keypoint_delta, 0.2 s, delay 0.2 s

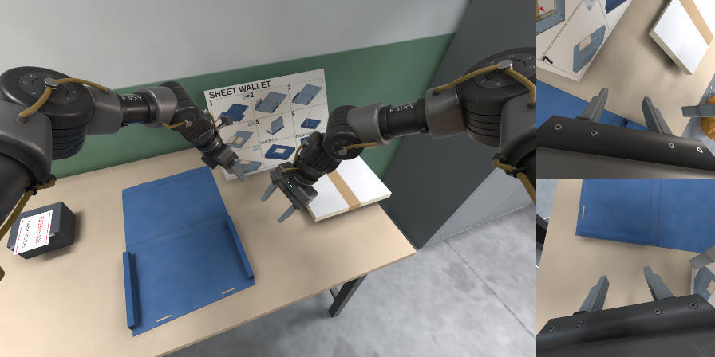R 16 571 408, -48 87 -8, -62 -27 74, 62. L -95 574 536, 43 90 3, 63 -28 -72, 60. Base. Head 0 48. Camera 1510, 0 74 67, 100 0 0

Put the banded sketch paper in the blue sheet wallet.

R501500500500500500500500500 L501500500500500500500499500 B569492361
